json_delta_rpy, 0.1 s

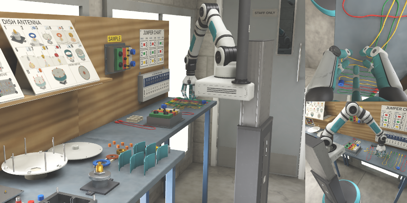R 431 -386 85, 0 1 -100, 80 -60 0, 39, tips 0 -28 146, 26 -9 146, 16 22 146, -16 23 146, -26 -8 147. Base. Camera -515 1938 540, 46 -87 -19, -88 -47 0

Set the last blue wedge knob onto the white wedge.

{"arm": {"position": {"x": -2.8, "y": -23.7, "z": -2.6}, "rotation": {"roll": -0.2, "pitch": -0.2, "yaw": -0.1}}}
